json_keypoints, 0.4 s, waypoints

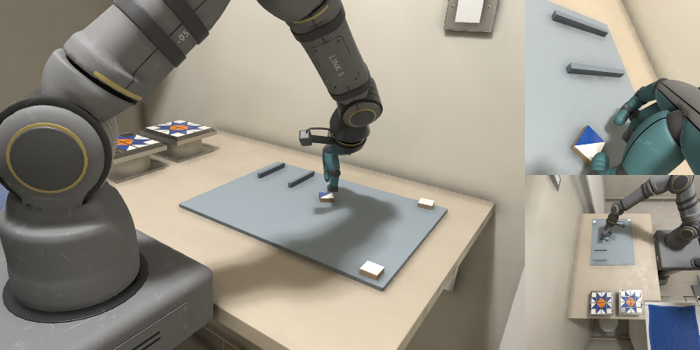R 540 -48 35, 0 0 -100, 79 61 0, 21, tips 14 16 91, 14 63 92, 5 36 62. Base. Camera -129 -400 346, 74 57 -36, 62 -78 3
{"arm": {"points": [540.1, -47.5, 155.5, 524.0, -60.2, 35.5, 556.0, -35.3, 35.4], "thumb": [13.8, 16.4, 90.9], "index": [13.7, 63.1, 91.6], "middle": [5.1, 36.1, 62.3]}, "base": [0.0, 0.0, 0.000]}

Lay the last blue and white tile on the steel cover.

{"arm": {"points": [539.6, -46.2, 128.0, 523.6, -59.1, 8.0, 555.6, -34.2, 8.0], "thumb": [13.9, 16.6, 90.8], "index": [13.7, 63.1, 91.5], "middle": [5.1, 36.1, 62.4]}, "base": [0.1, 0.1, -0.001]}
